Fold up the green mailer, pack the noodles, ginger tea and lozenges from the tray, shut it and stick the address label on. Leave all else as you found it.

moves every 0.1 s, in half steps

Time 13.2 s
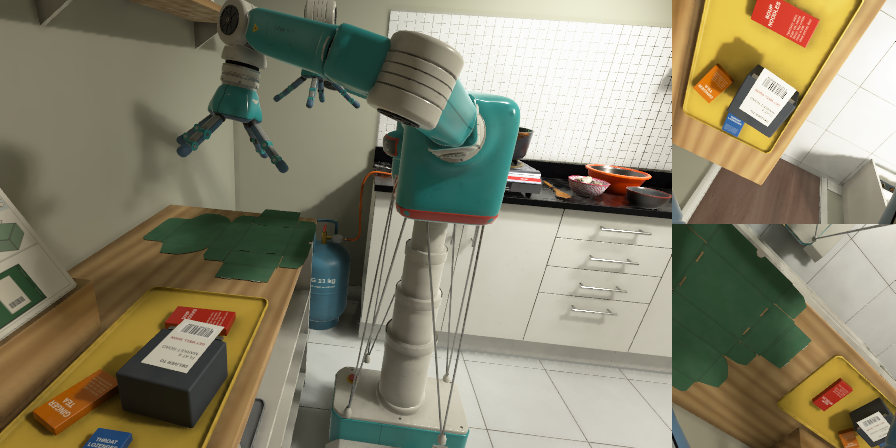C523 R490528499501600499490499401126t500396600i604500600m500604600r396500600e501502564 L461542403486598487539518590126t500605599i604500600m500396600r396500600e527504370

L451536526480546516500e470530509
L448536532477550519500e473528509
L447536540475554520500e471530510
L447538549474560522500e468538513
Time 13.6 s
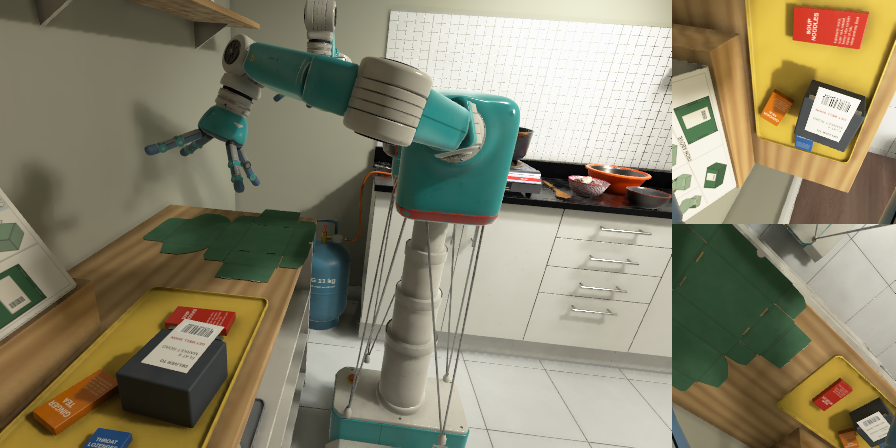C523 R490527499501600499490499401126t500396600i604500600m500604600r396500600e501502564 L447551412463590479568542561126t500605599i604500600m500396600r396500600e520511373

L446536553472562523500e471540513
L450536552472556523500e474542513
L454536548474550524500e478550509
Re499496501 L457536545473546527500e481554509
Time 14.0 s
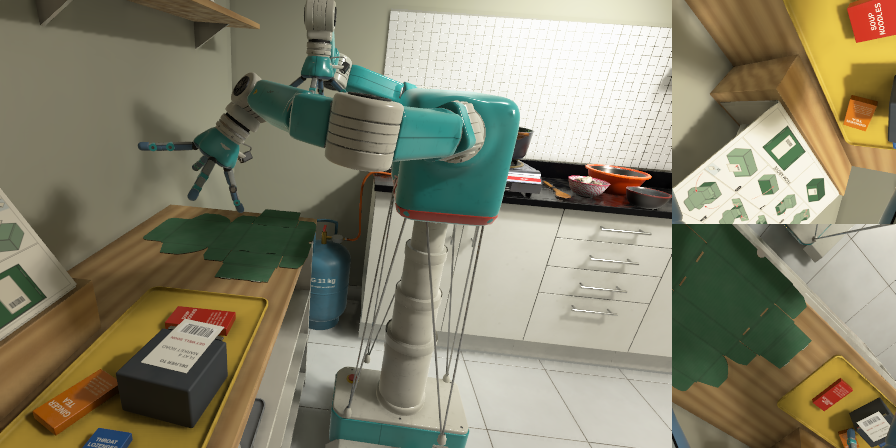C523 R490527499501600499490499401126t500396600i604500600m500604600r396500600e501502564 L435559423439577482575563519126t500605599i604500600m500396600r396500600e514521376

L461534544473544530500e488552508
L468534551472544531500e491560508
L475528558472544531500e491564514
L483522564473544533500e495562513
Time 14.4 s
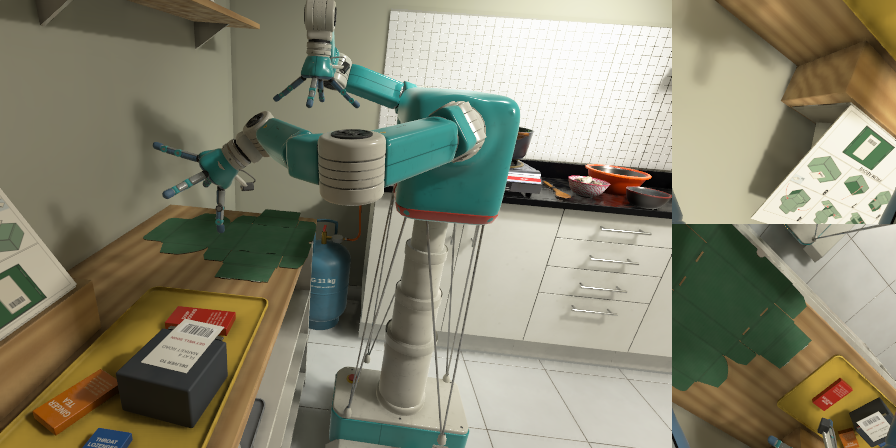C523 R490528499501600499490499401126t500396600i604500600m500604600r396500600e501502564 L427566435419558491558579481126t500605599i604500600m500396600r396500600e511533379

L486510570476544539500e500560511
L478480580485544546500
L471442589495544554500e491528517
L474422595501546557500e487510515
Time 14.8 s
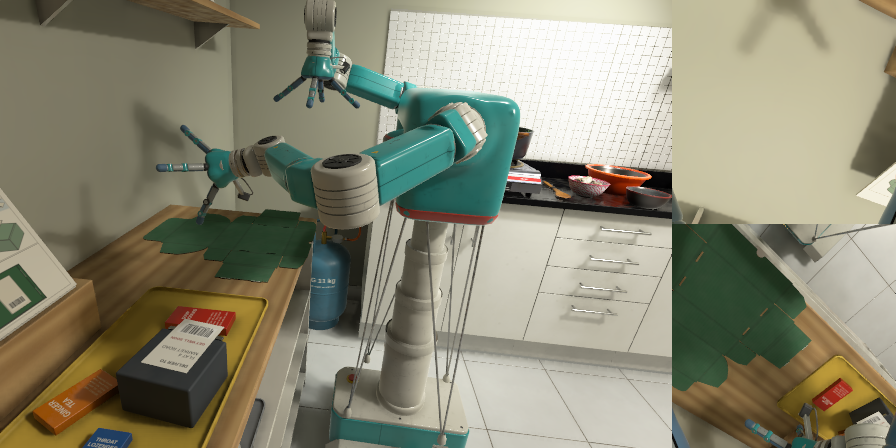C523 R490528499501600499490499401126t500396600i604500600m500604600r396500600e501502564 L422559454405524517516590461126t500605599i604500600m500396600r396500600e510543382

L489420603501552554500e487506515
L510432605495556548500e487502515
L527448606490560545500e487502515
L541468604481560539500e487502515
